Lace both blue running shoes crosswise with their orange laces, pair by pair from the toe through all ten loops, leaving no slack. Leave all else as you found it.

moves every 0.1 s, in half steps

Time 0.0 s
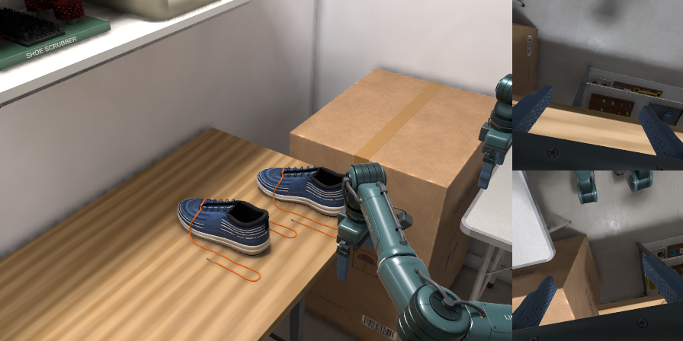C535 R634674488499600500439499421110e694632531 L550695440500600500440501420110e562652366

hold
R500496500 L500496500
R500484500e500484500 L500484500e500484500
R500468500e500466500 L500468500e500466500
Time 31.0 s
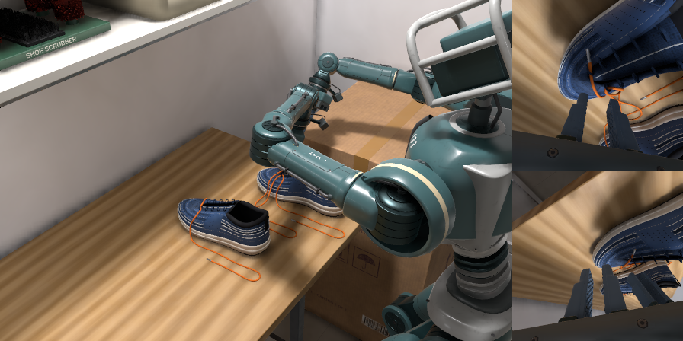C535 R526693578457579456561490421014e619660576 L513701543472596499497498400029e502641473

L501474462494594489500
R501502496500498498540 L503474462494596489500e457484435
R498508479500492490540 L503474460496596489500
R492516458498484479540 L504474458494596489500
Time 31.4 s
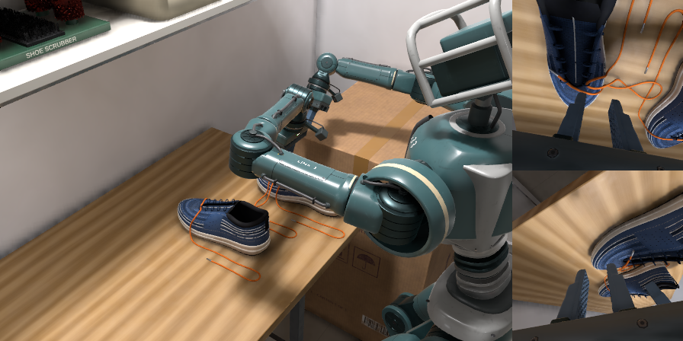C535 R526694577460580455562488423029e618660575 L514695534484598512433499426030e492638458

R490522445497478471533 L502474456491594492500
R491524441496476467500 L500474455488594498500
R491522439496474467500 L501474453488596500500e487490463
R489522439498474469500 L501474453487596502500e490486468
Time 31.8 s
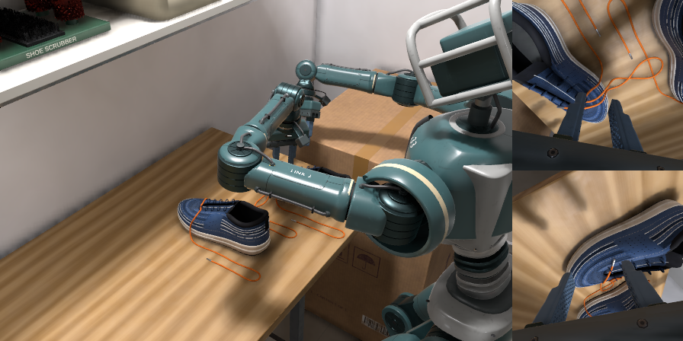C535 R524699564488585448570470435062e601658568 L514689525496599512401498487030e488637448

R491520450499480473500 L501474453487596502500
R493518462498486479500 L501472453487596502500
R496518477498492487500 L499472453487596502500
R496516489 L498474457487590502500
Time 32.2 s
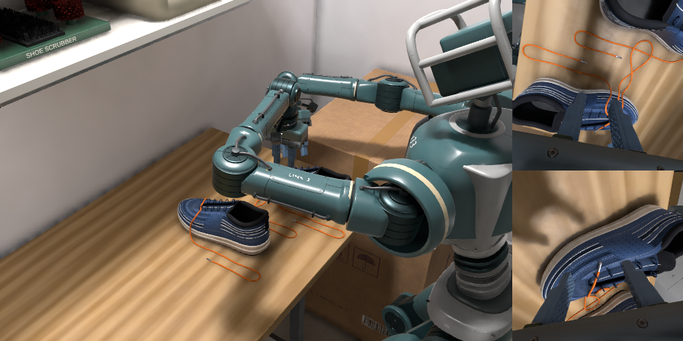C535 R522703555507584446572458444062e589657559 L514684514501600504417498555030e486636442

R498510498 L499486473491556502500
hold
L500500498
L500500500500500500500
L500500500
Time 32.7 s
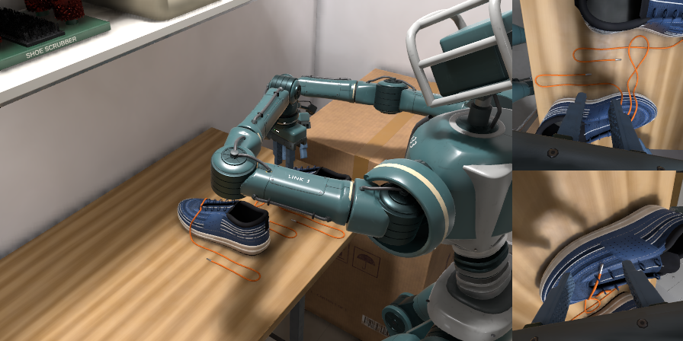C535 R522705555508584447572458444062e588657558 L514682511500600501433500574030e486635441

R500502498500500500460
R501504496500498500460
R501506494500498500461
R503506494
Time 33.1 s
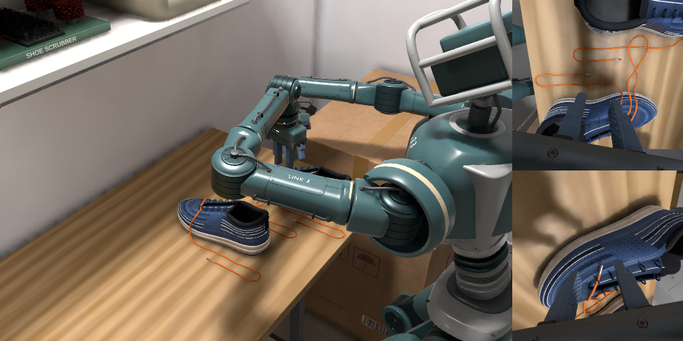C535 R522705554508584447572458445038e588658558 L514682511500600501433500574030e486635441

R503508494500500502500
R503508494500498502500
R503508492
R503508492
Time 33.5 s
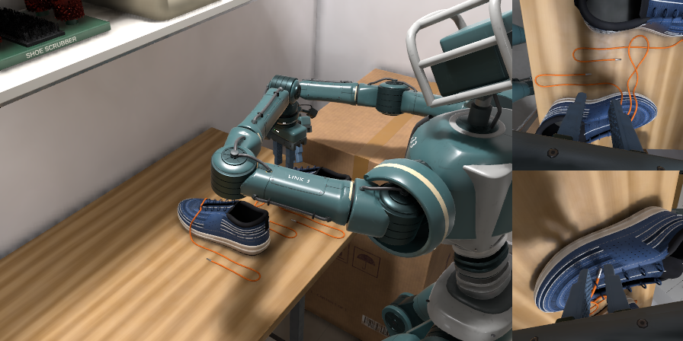C535 R523707553508584447573459446017e590659560 L514682511500600501433500574030e486635441

R503510492
R502512490
R502514490
R501510494
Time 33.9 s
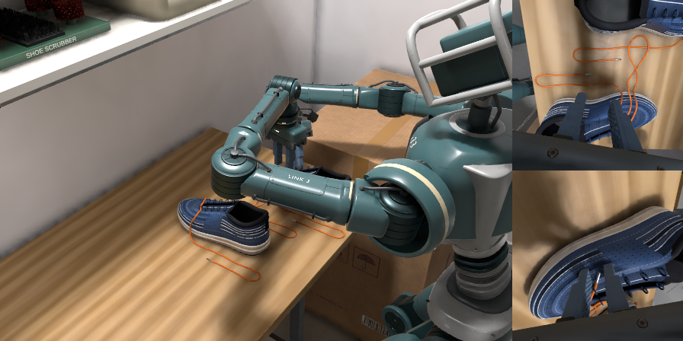C535 R523709551508584447573459446017e591661560 L514682511500600501433500574030e486635441

R500506498500502500493
R498504500501510494500
R498504500503520486500
R498504500503524482500
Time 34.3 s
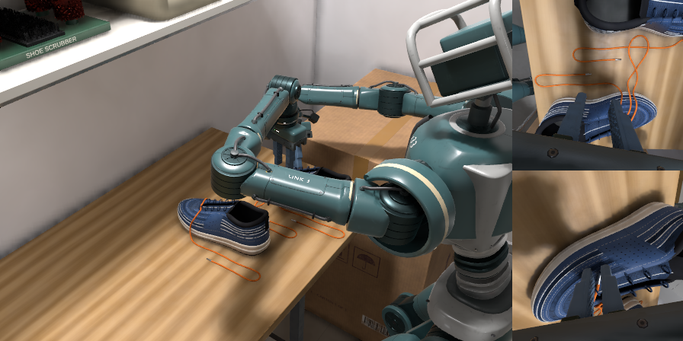C535 R523710551507584447567456440010e591661560 L514682511500600501433500574030e486635441

R498504502503524484500
R498504502502516490500
R500504500501506496490
R500504500
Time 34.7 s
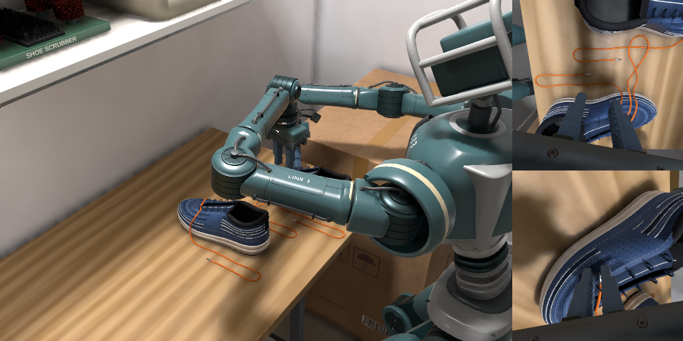C535 R523710551507584447556452433009e591661560 L514682511500600501433500574030e486635441

hold
hold
hold
hold
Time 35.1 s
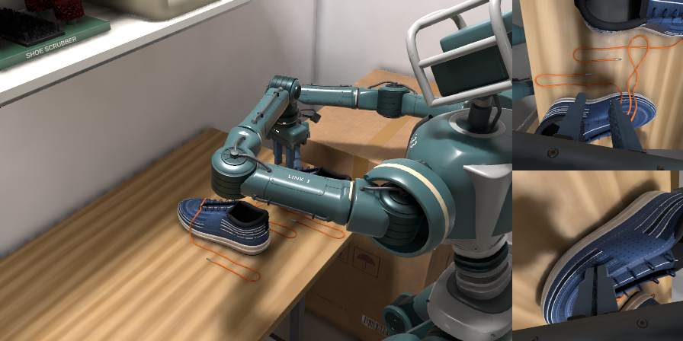C535 R523710551507584447556452432003e590661560 L514682511500600501433500574030e486635441

R511500506502502500500 L507516497500518500494e500502500
R522496512510504500500 L511534496498538500500e498512500
R532490514526510501500 L513538494498542500500e498520502
R533484508540516501500 L513536494500540500500e498518500
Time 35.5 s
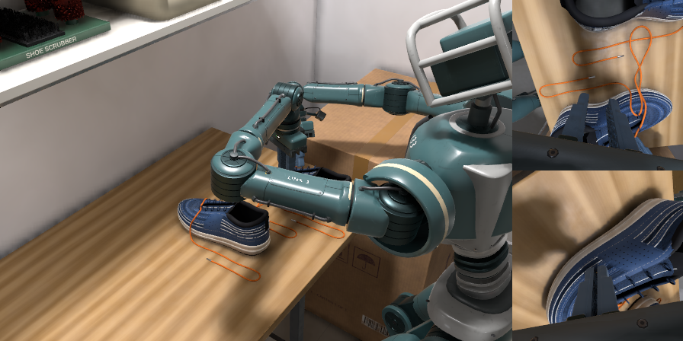C535 R526709553506589455554459426003e597661565 L516687510501600500450500587024e485638441

R540482505551522501500 L515536495500542500500
R542478504557524500500 L513538496500544500500
R556474504551528499500 L515540495500544500500
R571474501537530499500 L513540494500544500500
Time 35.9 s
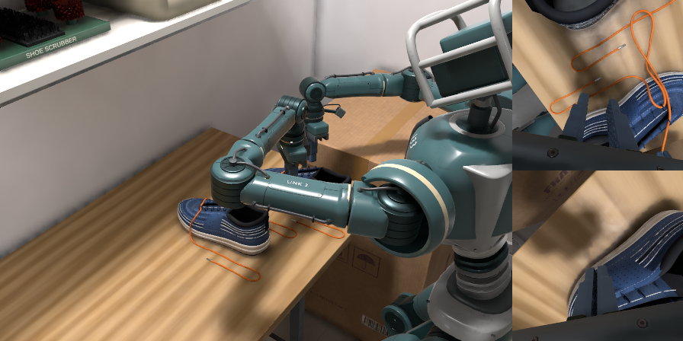C535 R536705554500600492538492408003e610654573 L519695509501600500480500598024e485642441

R589478500519532497500 L513540494500544500500
R602480499506534499500 L515540495500544500500
R606480497500536500500 L515540495500544500500
R607482495498538498500e595488516 L515540495500544500500e499512506
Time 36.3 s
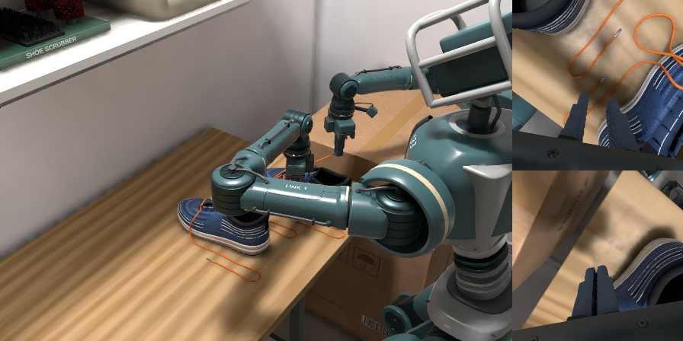C535 R557700554499600501514501401003e628652579 L522704508501600500513500599024e485647441

R578504496496540497500 L513540494500544500500
R541534499498544498500 L513540494500544500500
R506566503498550498500 L513540496500540500500
R480586507500552500500 L511538498500532500500
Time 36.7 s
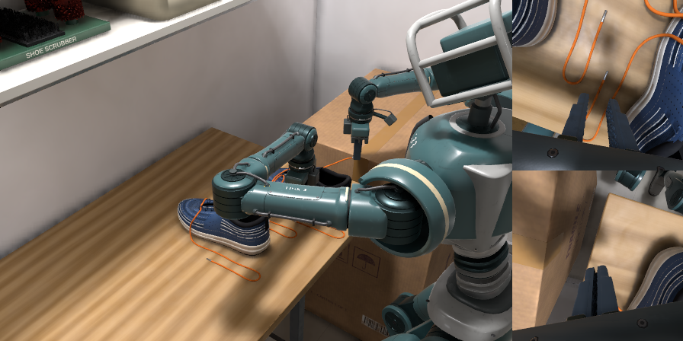C535 R567706554500600500481500402003e638654579 L525713507501600500544500590024e485650442

R469590502500552500500 L508538499500522502500
R468582498500548500500 L508538501500514500500
R472564489502542502500 L505536505500506500500
R477548480502534502511 L503536505500502500500
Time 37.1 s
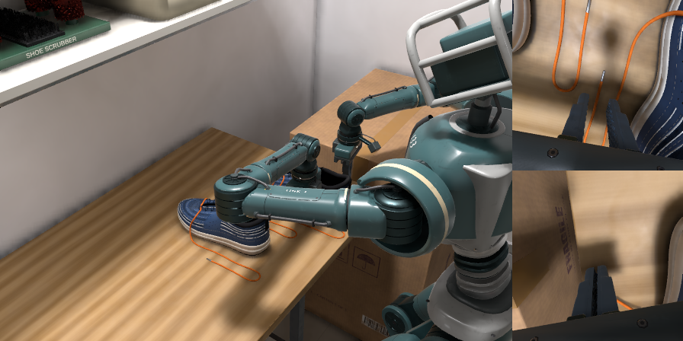C535 R561724554500600500448500415003e632664577 L526721507500600500554500584024e486654444

R487526483500522500500 L502524502
R493510493
hold
R500500500500498502523
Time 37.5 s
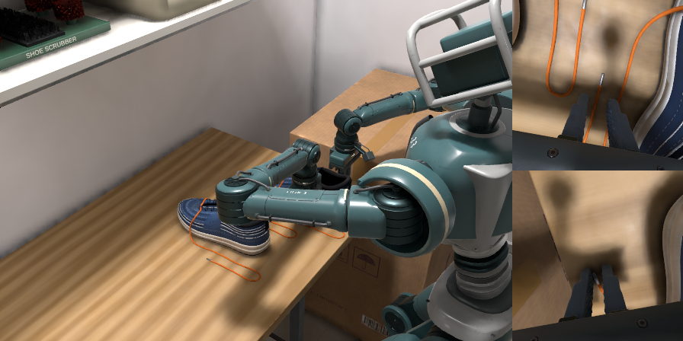C535 R559727552500600500439500421013e629666576 L527724507500600500554500584024e487656444

R489494504500494500500e490492500
R473486511500488500500e478484500 L500500500
R465480516500482500500
R465478516500482500500
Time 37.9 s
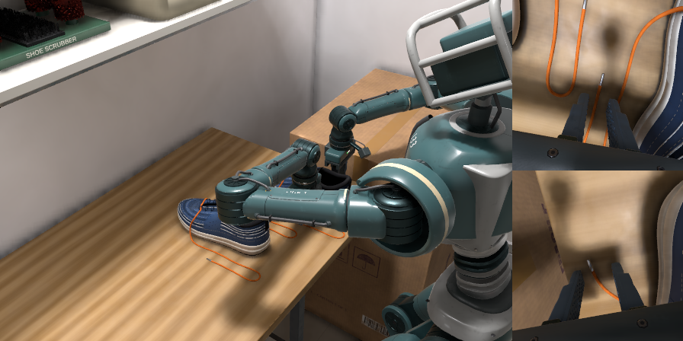C535 R554725554500600500446500416036e625664576 L527724507500600500554500584024e487656444

R475484512500486500500
hold
R498500502
R500500500
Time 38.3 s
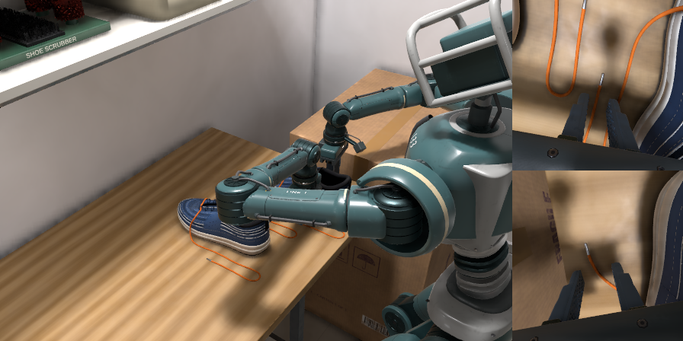C535 R551723555500600500451500413036e623663576 L527724507500600500554500584024e487656444

R500500500500500500476 L500500500500500500488
R502504500500492500500 L500504500
R504510501500482500500 L498510500
R506514501500474500500 L498514500500498500500
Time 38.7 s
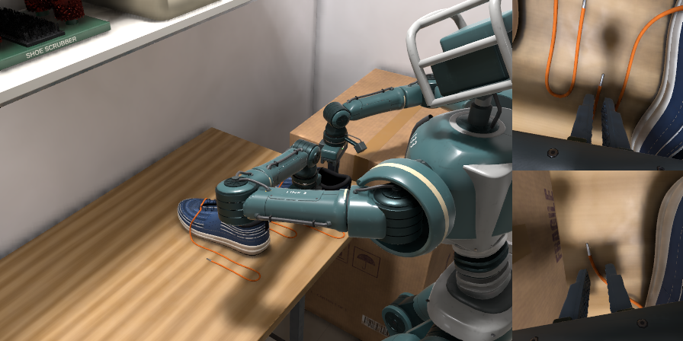C535 R551724555500600500457500410017e623663576 L527725507500600500554500584012e487656444

R506514503500472500500 L498514502
R506514503500480500500 L500514500
R504516503 L500514500
R500514500 L500510500
